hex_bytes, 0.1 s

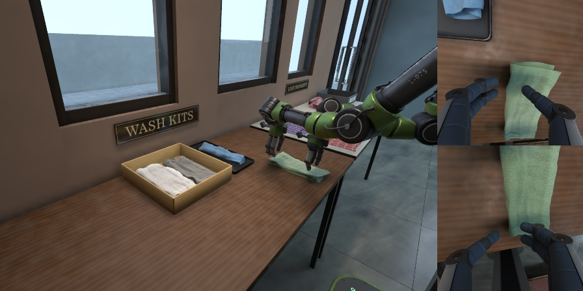R 405 464 887, 9 99 12, 66 -15 74, 34, tips 0 -26 145, 12 25 147, -12 24 147. L 278 464 1006, 6 99 9, 67 -10 73, 38, tips 0 28 146, 12 -27 147, -12 -27 147. Base. Camera 546, 2 41 91, 100 -4 0

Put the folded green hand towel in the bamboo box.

7EF81E8757E47FF7FCBA58008008008008008008008008007F182A87D7F47F280CB2C800800800800800800800800800800800800
